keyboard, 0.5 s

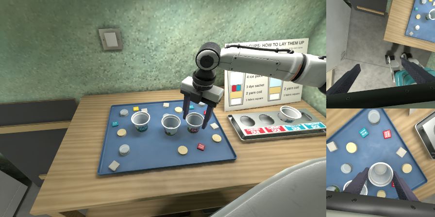R 124 428 391, 0 100 0, 79 0 -61, 72. L -373 68 26, 0 100 0, 88 0 47, 128. Base. Head -28 43. Camera 494, 0 68 73, 100 0 0

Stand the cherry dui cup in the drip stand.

R> d59 r48 w7 e1 x1
